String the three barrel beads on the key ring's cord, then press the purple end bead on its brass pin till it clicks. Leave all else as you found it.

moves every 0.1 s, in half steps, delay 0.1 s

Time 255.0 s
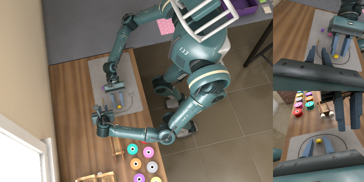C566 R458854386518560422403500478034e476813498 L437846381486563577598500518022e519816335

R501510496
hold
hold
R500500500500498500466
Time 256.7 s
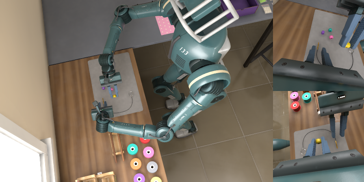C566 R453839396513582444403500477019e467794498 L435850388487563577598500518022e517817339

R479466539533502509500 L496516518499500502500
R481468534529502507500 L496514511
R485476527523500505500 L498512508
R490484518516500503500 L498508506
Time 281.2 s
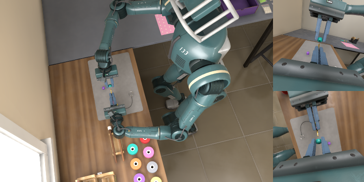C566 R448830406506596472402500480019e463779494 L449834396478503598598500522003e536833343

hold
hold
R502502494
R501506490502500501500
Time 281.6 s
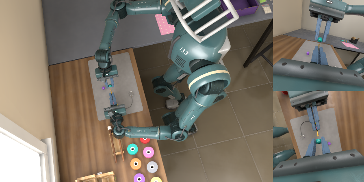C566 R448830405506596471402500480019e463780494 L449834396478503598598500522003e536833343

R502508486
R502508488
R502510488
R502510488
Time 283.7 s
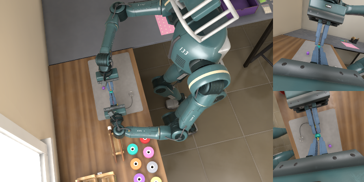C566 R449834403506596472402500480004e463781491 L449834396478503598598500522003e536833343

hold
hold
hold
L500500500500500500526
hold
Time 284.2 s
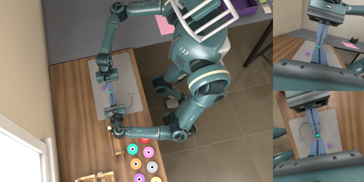C566 R449833403506596472402500480003e463781491 L449834396478503598598500522003e536833343

hold
hold
hold
hold
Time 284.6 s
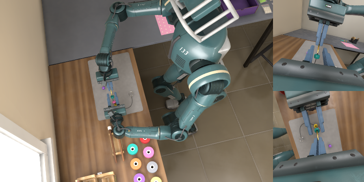C566 R449833403506596472402500480003e463781491 L449834396478503598598500522029e536833343

L499502502
L498504508
L499504510
hold
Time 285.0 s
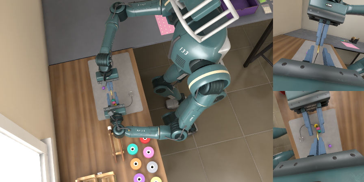C566 R449833403506596472402500480003e463781491 L449835397478503598598500522029e536834344

hold
hold
L500502500500500500471
hold
L500500500
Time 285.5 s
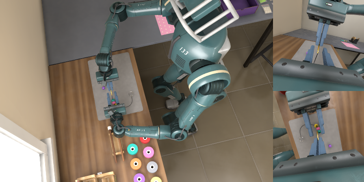C566 R449833403506596472402500480003e463781491 L449835397478503598598500522024e536834344

hold
hold
R500500500
hold
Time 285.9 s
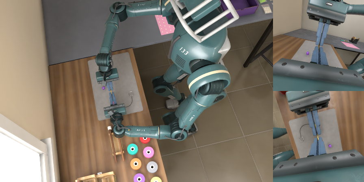C566 R449833403506596472402500480003e463781491 L449835397478503598598500522003e536834344

hold
R500500500500500500510
hold
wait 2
R499498510502500501521
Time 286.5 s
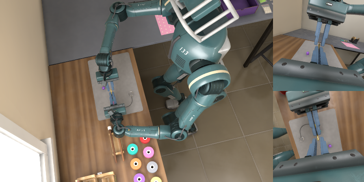C566 R449833403506596472402500480013e463781491 L449835397478503598598500522003e536834344

R495492530504498501500
R480498548510498503500
R463514562518500504500
R449536561523500505500
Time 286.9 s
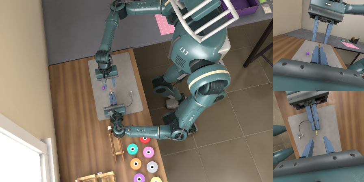C566 R447833408505597475402500479034e463780494 L449835397478503598598500522003e536834344

R443552553525498506500
R450560536526498504500
R466560521520498504500
R481552506513500504500
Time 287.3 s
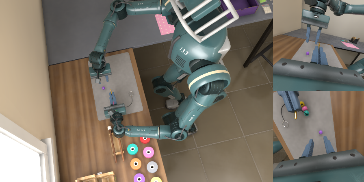C566 R436843420502600493402500478034e463781492 L449835397478504598598500522003e536834344

R492540498508500502500
R499524496
hold
R500502500
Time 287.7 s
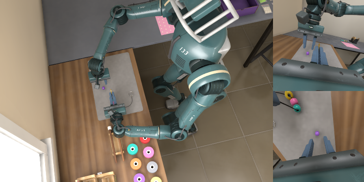C566 R434852420500600500403500478034e463784488 L449835397478503598598500522003e536834344

hold
hold
R503516490
R506530483
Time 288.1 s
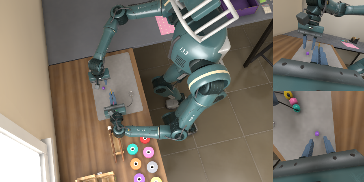C566 R434852420500600500403500478034e463784488 L449835397478503598598500522003e536834344

R506534481
R504524487502502501500
R502514492
R501506498500500500500
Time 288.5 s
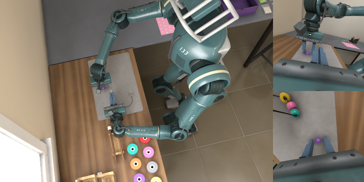C566 R435858416500600501402500478034e464787483 L449835397478503598598500522003e536834344

R500500500
R500498500500500500466
hold
R500500500
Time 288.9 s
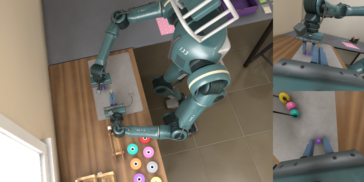C566 R435858416500600501402500478026e464787483 L449835397478503598598500522003e536834344

hold
hold
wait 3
R500474500492500499500
R502448501482500496500
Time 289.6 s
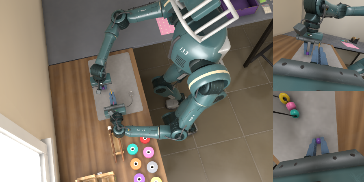C566 R435858416500600501402500478015e464787483 L449835397478503598598500522003e536834344

R506436500473500493500
R511442497466500493500
R516450497463500492500
R520458498461500491500
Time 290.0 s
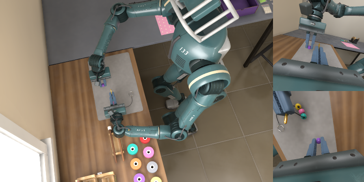C566 R436847416503598483402499478015e464785494 L449835397478503598598500522003e536834344

R522462497463500492500
R522462497463500492500
R520462498463500492500
R519460500463500492500
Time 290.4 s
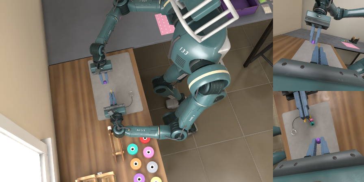C566 R441838415508589456402499479015e467787508 L449835397478503598598500522003e536834344

R521460499463500492500
R521462494463500490500
R518474485465500491500
R516486476468500494500
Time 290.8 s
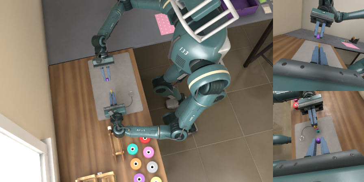C566 R445829415513573433402499479015e472792518 L449835397478503598598500522003e536834344

R515500467476500496500
R509506467484500497500
R505506478
hold
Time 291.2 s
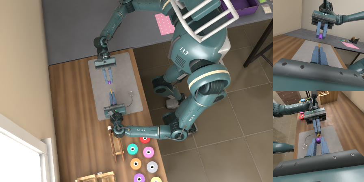C566 R448828409516559421402499480015e474798518 L449835397478503598598500522003e536834344

R500502500500500500500
hold
hold
R502502494502500501500
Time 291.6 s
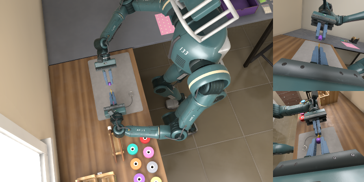C566 R448828408516558420402499480015e474799518 L449835397478503598598500522003e536834344

R502504488
R503506484504498499500
R503508484
R503508484
